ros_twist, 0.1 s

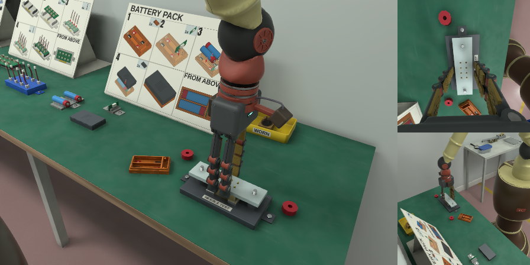R 183 -523 58, 0 0 -100, -65 76 0, 54. Base. Camera -232 -329 452, 80 -25 -55, -27 -96 4

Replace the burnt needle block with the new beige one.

twist: {linear: {x: 0.000, y: -0.006, z: 0.024}, angular: {x: 0.00, y: 0.00, z: 0.00}}
gripper: {position: 0.054}
cmd_vel: {linear: {x: 0.000, y: 0.000}, angular: {z: 0.00}}
